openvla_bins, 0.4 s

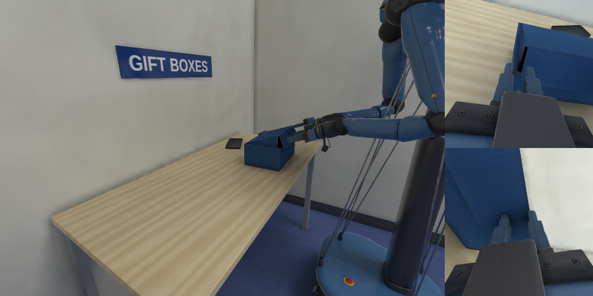R 414 -103 1203, -77 17 62, -30 -95 -11, 30. L 338 -44 1018, -76 21 61, 55 -29 78, 20. Base. Camera 471, -4 -95 -31

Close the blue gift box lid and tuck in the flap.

128 129 128 128 128 128 81 128 128 128 128 128 128 54 128 128 128
